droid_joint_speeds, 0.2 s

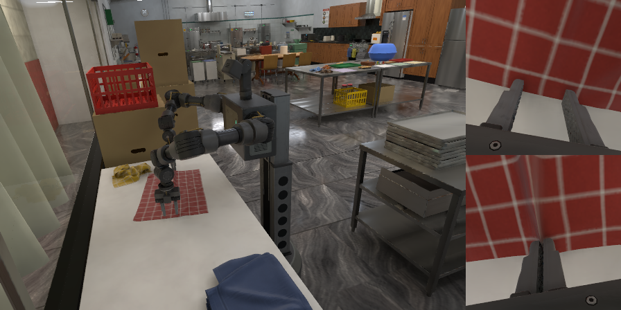R joints 97 42 -117 119 -60 -4 79, 449 -249 831, 2 14 -99, 100 -10 0, 3. L joints 98 26 -120 99 -63 3 -116, 523 215 825, 0 0 -100, -99 15 0, 46. Torso joints 694. Base. Camera 553 1417 1604, -26 -88 -40, -95 30 -5

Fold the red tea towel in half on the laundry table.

[0.00, 0.00, 0.00, 0.01, 0.00, 0.00, 0.01, 0.95, -0.07, -0.01, -0.02, -0.04, 0.04, -0.05, -0.03, 0.58, 0.000, 0.000, 0.000, 0.00]
